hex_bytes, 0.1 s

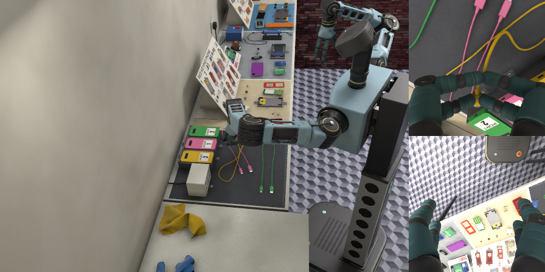R 471 991 1651, 0 100 0, -59 0 -81, 112, tips 19 -66 131, 19 66 131, -19 66 131, -19 -66 131. L 11 1237 1326, -3 100 5, -83 1 -56, 0, tips 19 12 106, 19 1 106, -19 -9 108, -19 10 108. Base. Camera 1321, -7 66 75, 99 11 0

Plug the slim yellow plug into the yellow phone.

7FF8047FF80080080000080080080080080080080080080080080080082C87C8267E581B6ADFFF800800800800800800800800800800800800800800800
